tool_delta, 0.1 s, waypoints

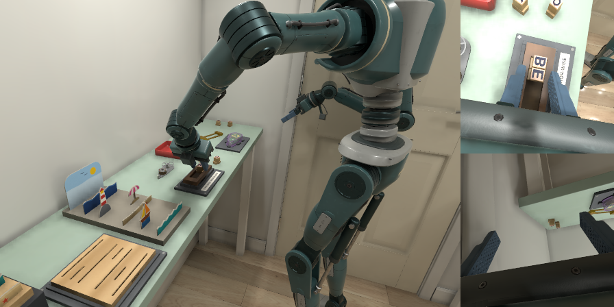R 284 338 1200, -64 67 37, -46 4 -88, 110. L -76 388 763, 18 82 55, 95 0 -31, 32. Base. Camera 438, 2 41 91, 100 -5 0

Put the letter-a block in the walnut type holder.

L501500498501501499500
